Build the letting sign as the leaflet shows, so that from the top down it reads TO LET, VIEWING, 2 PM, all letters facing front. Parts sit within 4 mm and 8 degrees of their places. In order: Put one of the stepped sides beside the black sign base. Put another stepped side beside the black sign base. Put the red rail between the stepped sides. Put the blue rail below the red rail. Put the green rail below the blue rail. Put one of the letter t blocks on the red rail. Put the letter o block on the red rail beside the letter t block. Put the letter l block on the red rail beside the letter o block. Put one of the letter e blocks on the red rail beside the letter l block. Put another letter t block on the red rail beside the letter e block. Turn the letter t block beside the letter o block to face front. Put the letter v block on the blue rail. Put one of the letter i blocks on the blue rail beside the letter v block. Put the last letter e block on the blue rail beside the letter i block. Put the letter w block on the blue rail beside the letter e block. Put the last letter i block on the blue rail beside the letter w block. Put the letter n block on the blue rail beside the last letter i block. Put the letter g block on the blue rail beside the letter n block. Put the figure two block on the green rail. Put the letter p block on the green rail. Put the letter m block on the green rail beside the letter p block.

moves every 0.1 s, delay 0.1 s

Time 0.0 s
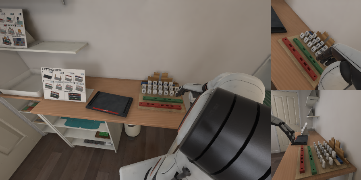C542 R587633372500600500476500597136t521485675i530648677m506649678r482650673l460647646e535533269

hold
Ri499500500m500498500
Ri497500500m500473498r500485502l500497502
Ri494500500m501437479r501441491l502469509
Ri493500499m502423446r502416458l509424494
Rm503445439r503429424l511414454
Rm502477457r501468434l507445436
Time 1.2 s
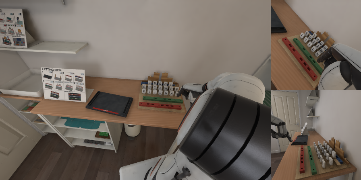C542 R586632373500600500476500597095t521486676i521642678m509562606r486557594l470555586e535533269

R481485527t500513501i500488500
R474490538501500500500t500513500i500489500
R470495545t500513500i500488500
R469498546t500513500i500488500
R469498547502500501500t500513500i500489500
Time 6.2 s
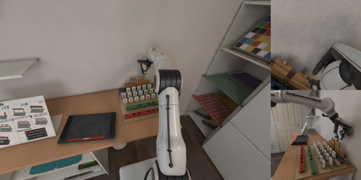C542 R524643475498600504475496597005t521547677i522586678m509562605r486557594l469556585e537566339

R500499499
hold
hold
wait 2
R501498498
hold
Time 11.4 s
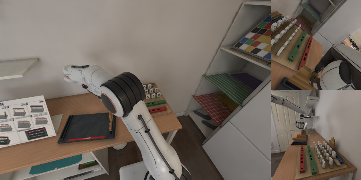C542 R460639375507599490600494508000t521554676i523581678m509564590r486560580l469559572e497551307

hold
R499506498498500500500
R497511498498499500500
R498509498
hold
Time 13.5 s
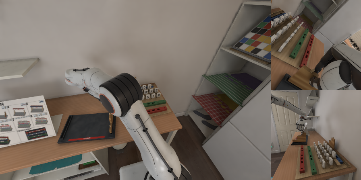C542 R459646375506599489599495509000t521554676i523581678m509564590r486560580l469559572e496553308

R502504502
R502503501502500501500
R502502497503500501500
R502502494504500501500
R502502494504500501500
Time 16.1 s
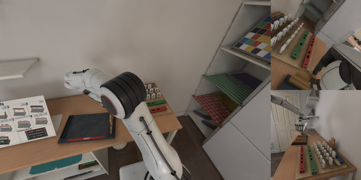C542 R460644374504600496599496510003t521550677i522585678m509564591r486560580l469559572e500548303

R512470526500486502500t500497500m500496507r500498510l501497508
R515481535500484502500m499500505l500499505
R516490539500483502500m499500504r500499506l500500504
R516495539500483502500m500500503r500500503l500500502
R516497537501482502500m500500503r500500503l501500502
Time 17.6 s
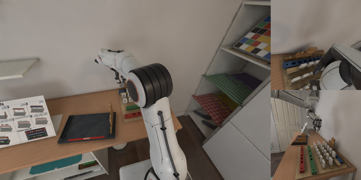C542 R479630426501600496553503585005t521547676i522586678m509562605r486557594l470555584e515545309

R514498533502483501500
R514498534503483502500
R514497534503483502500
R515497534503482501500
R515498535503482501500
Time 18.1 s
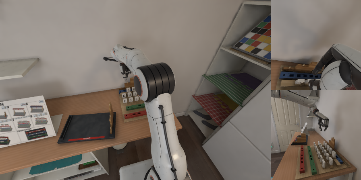C542 R486629446502600498518502598006t521547676i522586678m509562606r486557594l470555584e520549319

R516502537504483502500
R516507537504483502500
R514518532504484502500
R511527526504485502500
R507530515503488502500
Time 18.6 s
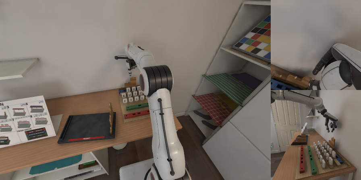C542 R493634465501600502486498599006t521547676i522586678m509562606r486557594l470555584e524559332

R504524506503492502500
R502514501502496502500
hold
R500500499501500501500
hold
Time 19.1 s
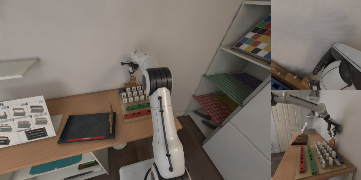C542 R495643468499600504475496597006t521547676i522586678m509562606r486557594l470555585e526561334

hold
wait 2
R499500498
hold
R499499498
hold
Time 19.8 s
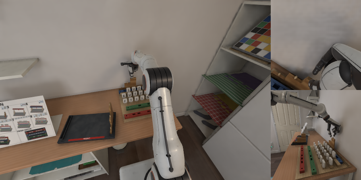C542 R494643468499600505475495597006t521547676i522586678m509562606r486557594l470555585e526561334

hold
hold
R501513499t500505500i500496500
R502526499
R502526499i500496500
R501513499501499501500t500504500i500496500
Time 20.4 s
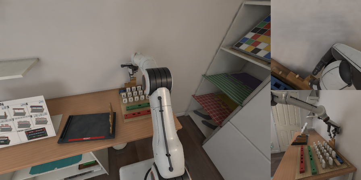C542 R495650468499600504475496597000t521551677i522583678m509562606r486557594l470555585e526562335

R501505498t500502499i500498499
Rt501509497i501492497m500500497r499500497l501501498
Rt502515495i503486495m500499495r500500496l501501496
Rt502516495i503484495r500500496
Rm500500495r500500496l501501496
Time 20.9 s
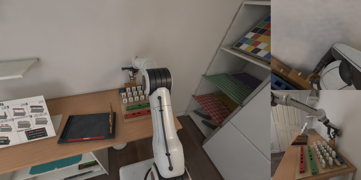C542 R495653468498600505474495596000t521553676i523581678m509562603r486557591l470556582e526562335

R500497499i502484494m500500495r500500496l501501497
R500489499t501516495r500500496l501501497
R498479498m500500496r500501496l500501497
R487474488500496500500m500500496r500501496l500500497
R474478476500492500500m500500496r499501496l500501497
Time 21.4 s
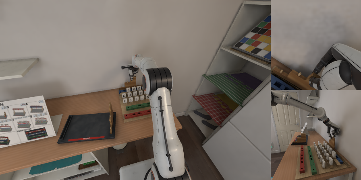C542 R494647467498600505474494596000t521552676i523580678m509562596r486558585l470558576e525560333

R464484468500490501500m500500496r499501497l500501497
R460490465499488501500
R459494463499487501500i502486495m500501497r500502498l500501498
R458496463498487501500
R459496464498486502500m500502498r500502499
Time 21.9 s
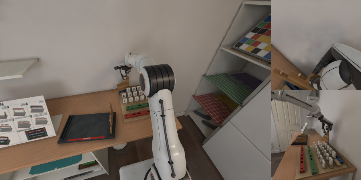C542 R473641449497600505454494589000t521552676i523580678m510563590r486559580l469559573e522551322

R459497464498485502500
R460497464498485502500
R459496464498485502500
R459496464498485502500
R460497464498484502500
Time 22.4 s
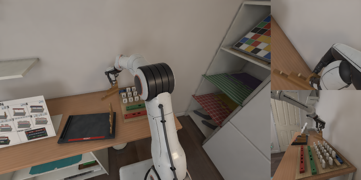C542 R451640430494600502432494573000t521553676i523580678m510564589r486560580l469560572e518548316

R459497464498484502500
R458496464498484502500
R458496464498484501500
R459496464498484501500
R459496464498484502500
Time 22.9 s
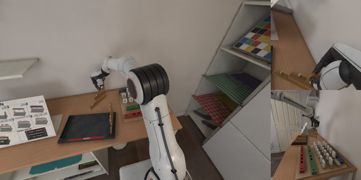C542 R428638411494600498413495550000t521553676i523580678m510564589r486560580l469560572e512548313

R459496464497484502500
R459496464498485501500t503516495r499501499
R459497464498486501500
R459496464498486501500
R459496465498486501500
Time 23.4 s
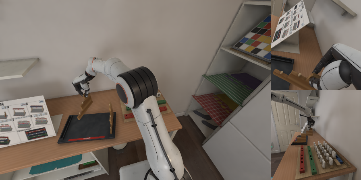C542 R406637391494600494403496524000t521553676i523580678m510564589r485561579l469560572e504551313

R459497465498486501500
R459498465498487501500
R461500466498489502500
R464504467498490502500
R474510476499493501500
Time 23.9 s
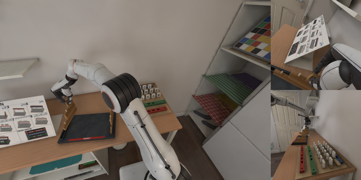C542 R384637372496599490400496500000t521553676i523580678m510564589r485561579l469560572e492558313

R485514486499496501500
R495509495499498501500
R500502498
hold
hold
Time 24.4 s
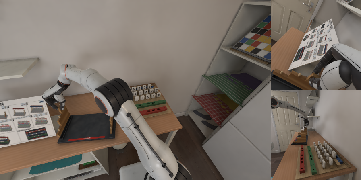C542 R378642367496599489400496494000t521553676i523580678m510564589r485561579l469560572e489561313

R501499500
hold
R501500500
R502502500
R502503500499500500500
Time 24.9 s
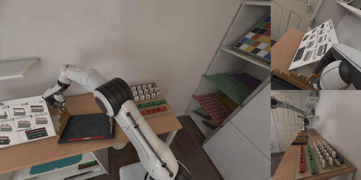C542 R377642367496599489400495494000t521553676i523580678m510564589r485561579l469560572e489561314

R502504500
R502504500
R502504499
R501504499
R501504499
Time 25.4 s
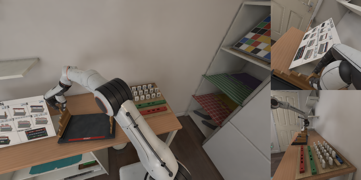C542 R378645367496599488400495494000t521553676i523580678m510564589r485561579l469560572e489562314

R501504501
R500503501
R500502501501500499500
R500502499503500499500
R500502496504500500500
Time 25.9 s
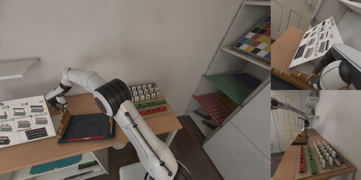C542 R377648368497599489400496494000t521553676i523580678m510564589r485561579l469560572e488563315

R501502494504499500500
R502501494504500500500
R502501494503500500500
R501502495
R501504498501500500500
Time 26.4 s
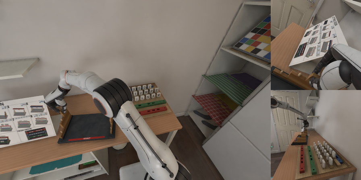C542 R377650366497600495400497493000t521553676i523580678m510564589r485561579l469560572e488560312

R501504499t504516495
R501498499
hold
hold
R502499499
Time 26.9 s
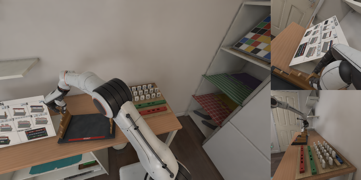C542 R377649366498600496400497493000t521552676i523581678m510564589r485561579l469560572e488560312

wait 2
Rt503513496i502489496
R501498499t501505499i501496499
Rt500499500i500501500
Rt500499500
Rt500498500i499501500
R502497499t500498500i499502500
R502488499t500495500i499505500m500499502r500499501l500499501
R503477500t500489500i499511500m500497505r500498506l501498505
R512467502500503500500t500486500i499514500m499498511r500498505l500498504
R524465503499506500500m499500507r500498509l501498507
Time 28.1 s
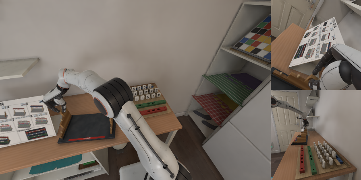C542 R378643366497600496400497494012t521543677i522590678m510562593r486559583l469558575e491557310

R538471505499508501500m499500504r500500506l500500505
R549482507499510500500i500502500m500500503r500500505
R554489507498511500500m500500503r500500503l501500502
R554493507498512499500m500500503r500500503l501500502
R555496508498512499500m500500503r500500502
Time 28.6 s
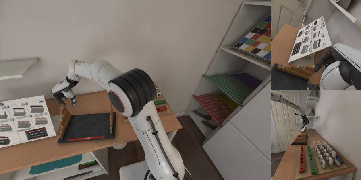C542 R400632369494600494401495512024t521534677i522598678m509562601r486558591l469557582e509543301

R555497508498512499500m500500503r500499502l500499502
R557499508498513499500m500500503
R556501507498514499500
R556502507498514500500m500500502l501499501
R554503508498514500500
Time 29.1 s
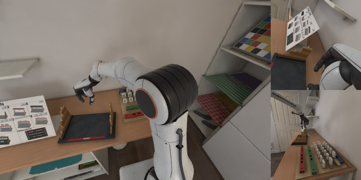C542 R429631374491599492407495537024t521534677i522599678m509561605r486557594l469556584e524536290

R556504508498514499500
R555506508499514499500
R555507508499515499500
R556509507498515500500
R554511507498514500500
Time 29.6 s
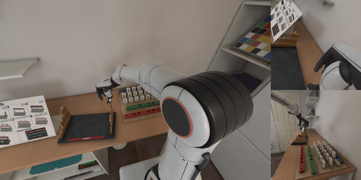C542 R458634379487599492421494561024t521534677i522599678m509561606r486557594l470555585e534534279

R554514508499514499500
R552516508499514499500
R553518507499514500500
R552520507499514500500
R551522507499514500500
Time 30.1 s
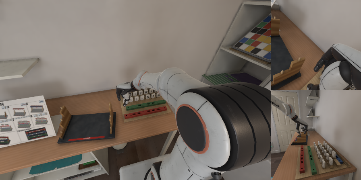C542 R487643383482598494440494580024t521534677i522599678m509561606r486557594l470555585e536533274

R549524507499513500500
R549526506499513500500
R548527506500512499500
R546528506500512499500
R545530506499511500500
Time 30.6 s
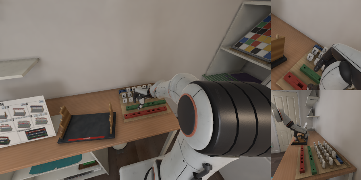C542 R513656387479598497461494592024t521534677i522599678m509561606r486557594l470555585e537534280

R539529505500510500500
R530527503500508499500
R519523501500505499500
R508513501
hold
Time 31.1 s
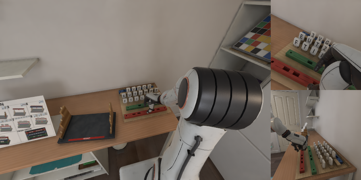C542 R528670389477597499475495597024t521534677i522599678m509561606r486557594l470555585e541535290

hold
R500499500500501499500
hold
hold
hold
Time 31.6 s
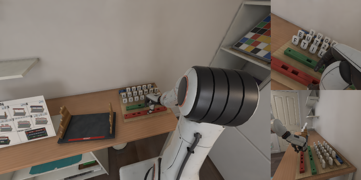C542 R529670390478598499476495597024t521534677i522599678m509561606r486557594l470555585e541535290

hold
hold
R500500500
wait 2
R500499500
hold
R500504500501500500500
R499511500
R499517500501499500500
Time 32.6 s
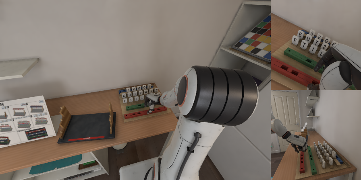C542 R528672390478598500475494597024t521534677i522599678m509561606r486557594l470555585e541536292

R499518500
R500516499
R500512499
R501507499
hold
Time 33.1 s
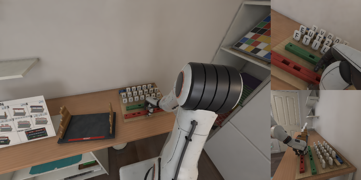C542 R528680390478598501475494597024t521534677i522599678m509561606r486557594l470555585e542538299

R500501499
hold
hold
Rt500505500i500495500
Rt500510500i500489500
Rt500511500i500489500
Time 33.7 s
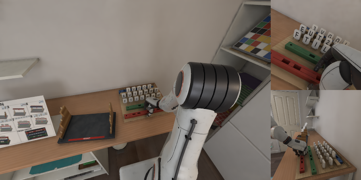C542 R528680390478598500475494597019t522537677i522594678m509561606r486557594l470555585e542538299

Rt500512500i501489500
Rt500502499i500497499m500500499
Rt500508497i501491497m500500496r500501497l500501497
Rt501515495i502485494m500499495r500500496l501501496
Rt501517495i502484495m500500495r500500496
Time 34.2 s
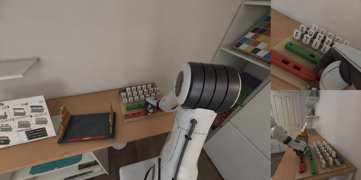C542 R528680390478598500475494597013t522541676i522589678m509561602r486558591l470556582e542538299

Rt501518495i502484495m500500495r500500496l501501496
Rm500500495r500500496
Rm500500496r500501496l501501497
Rm500500496r500501496l500501497
Rm500500496r500501496l500501497
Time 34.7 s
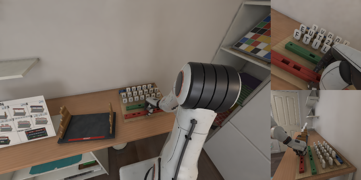C542 R528680390478598500475494597012t522541676i522589678m510562595r486558586l470558577e542538299

R500497500m500500496r500501496l500501497
R500491500m500501496r500501496l500501497
R500486500t501515496i502486496
R500483499t501517496i502485496m500502498r499502498l500501498
R500486500t501515496i502486496m500502498
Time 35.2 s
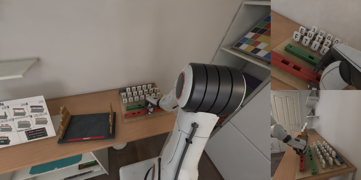C542 R528676390478598501475494597013t521541676i522589678m510563590r486559581l469559573e542537296

Rt501517496i502484496r499502499
Rt502518495i503483495
hold
hold
R500483499
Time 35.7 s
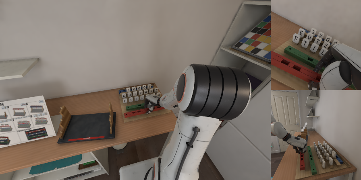C542 R528674390478598501475494597014t521542676i522589678m510565588r485561580l469560572e541536293

R499467500499501500500
R497453500
R494448500498501499500
R489446499497501499500
R484446499497501500500
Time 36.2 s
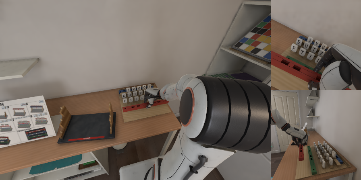C542 R525650390479598499477496597013t521542676i522589678m510565588r485561580l469560572e537533275

R476451498497501500500
R467455498
R457468496498501500500
R450477495498501500500
R446484494499501500500
